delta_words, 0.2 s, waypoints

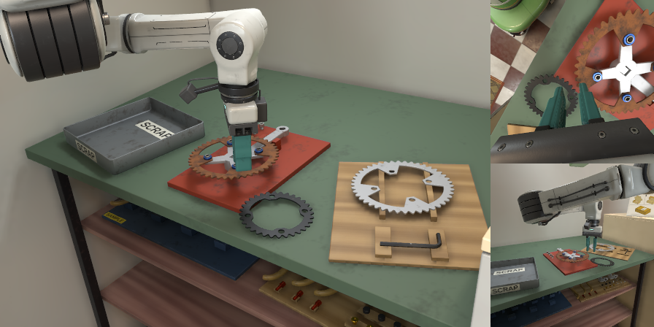R -47 482 887, -5 100 0, -13 -1 99, 24. Base. Camera 575, -4 48 87, 100 9 0

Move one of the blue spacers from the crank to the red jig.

R left 6 up 1 away 33 ccw 10 B500500500
